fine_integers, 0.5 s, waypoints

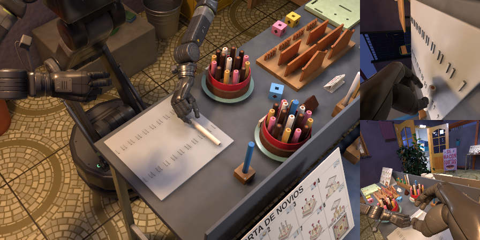R 411 -248 1157, -15 78 -61, 88 39 28, 24, tips 15 27 124, 23 66 126, 7 66 125, -10 40 66, -21 39 60. L 504 16 843, 78 0 -63, 0 100 -1, 11, tips 15 -29 124, 15 -66 125, 6 -43 74, -10 -41 66, -22 -39 59. Base. Camera 1104 -602 1932, -45 42 -79, 68 73 0
41125,-24796,115670,-11683,-20938,-9063,2382,1487,2691,12387,2322,6558,12553,658,6589,12535,-955,4000,6603,-2136,3889,5956,50413,1550,84277,-26,22542,-74,1101,1489,-2850,12442,1515,-6554,12536,635,-4350,7410,-983,-4060,6571,-2164,-3856,5908,0,0,0

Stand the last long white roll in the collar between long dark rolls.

41128,-24784,115669,-11684,-20954,-9064,2380,1486,2699,12387,2320,6563,12551,657,6524,12518,-957,4005,6607,-2119,3884,5961,50368,1662,83395,-28,22546,-76,1070,1498,-2832,12445,1503,-6523,12528,629,-4360,7432,-985,-4063,6588,-2142,-3856,5909,-13,9,0
